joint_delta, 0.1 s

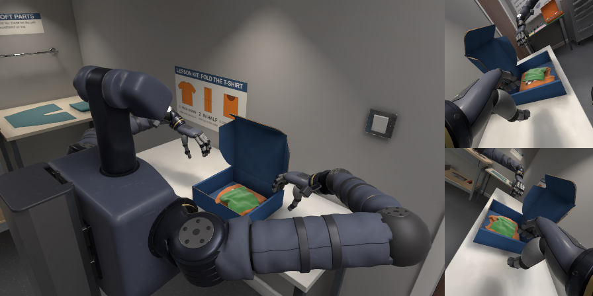R joints 109 54 -120 99 -23 38 111, 524 -136 975, 1 37 -93, 26 90 36, 64, tips 15 7 125, 21 86 125, 4 87 125, -13 87 122, -28 89 109. L joints 63 61 -54 78 -50 77 114, 543 291 975, 0 -37 -93, -23 90 -36, 65, tips 15 -7 124, 21 -86 125, 4 -87 125, -13 -87 122, -28 -90 109. Torso joints 645. Base. Camera -213 -516 1549, 67 59 -44, 67 -75 1

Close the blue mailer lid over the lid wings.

R521503494486503520527502t500498500i500502500m500500500r500500500l500501500 L525497497479492516530502t500501500i500500500m500500500r500500500l500499500 B500500500
